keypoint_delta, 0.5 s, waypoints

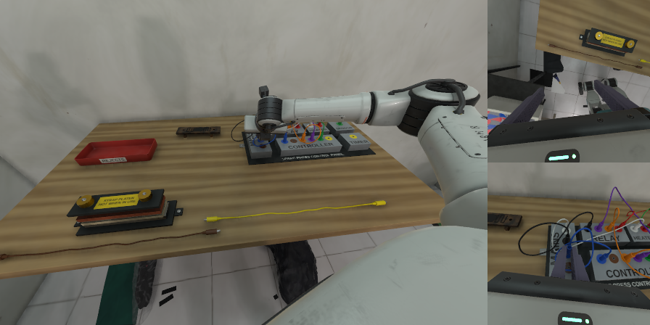R 70 370 580, 2 70 71, 100 1 -5, 12. L -449 153 60, 0 100 0, 88 0 48, 128. Base. Head -29 42. Camera 439, 0 66 75, 100 0 0

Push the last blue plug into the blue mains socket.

R499509499514498503491498504
